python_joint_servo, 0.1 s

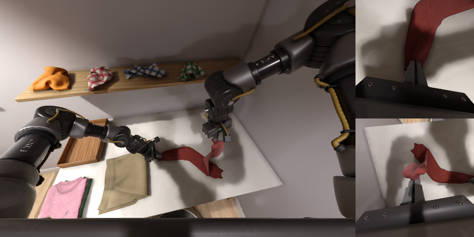R joints 115 13 -123 123 -66 7 170, 434 -180 1052, 4 -20 -98, -40 89 -20, 4. L joints 74 30 -125 100 -19 -13 -109, 459 113 811, 12 -48 -87, -97 -23 -1, 4. Torso joints 833. Base. Head 0 48. Camera 129 0 1527, 67 0 -74, 0 -100 0
right.servo_j([2.011, 0.223, -2.155, 2.147, -1.158, 0.131, 2.959])
right.gripper.move(0.004)
left.servo_j([1.295, 0.529, -2.184, 1.747, -0.328, -0.224, -1.908])
left.gripper.move(0.004)
torso.move(0.833)
base.move(0.000, 0.000, 0.000)
head.move(-0.001, 0.839)

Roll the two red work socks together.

right.servo_j([1.983, 0.190, -2.156, 2.117, -1.152, 0.114, 2.902])
right.gripper.move(0.000)
left.servo_j([1.295, 0.528, -2.184, 1.746, -0.328, -0.223, -1.908])
left.gripper.move(0.006)
base.move(0.000, 0.000, -0.001)
head.move(0.001, 0.838)
